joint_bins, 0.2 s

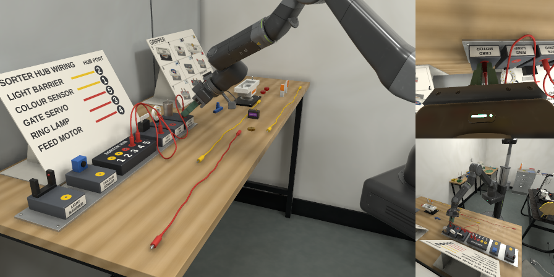R joints -19 61 58 46 26 -61, 772 279 57, 50 51 -70, -71 71 2, 11. Torso joints 460. Base. Camera -293 855 465, 78 -49 -39, -53 -85 0

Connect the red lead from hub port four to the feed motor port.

128 128 128 130 128 126 59 128 128 128 128
